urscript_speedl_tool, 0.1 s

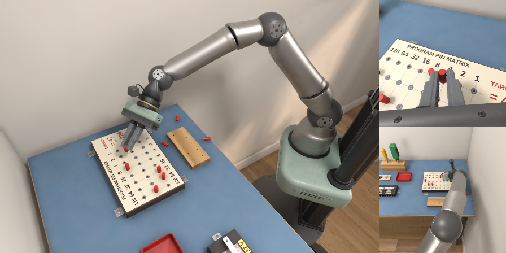R -164 590 524, -41 61 -68, -85 0 52, 10. Base. Camera 1499, 2 70 72, 100 -3 0

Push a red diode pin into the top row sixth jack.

speedl(in_tool([-0.034, 0.006, 0.065, 0.13, 0.30, -0.10]), a=5)
rq_move(254)
set_base([0.000, 0.000, 0.00])
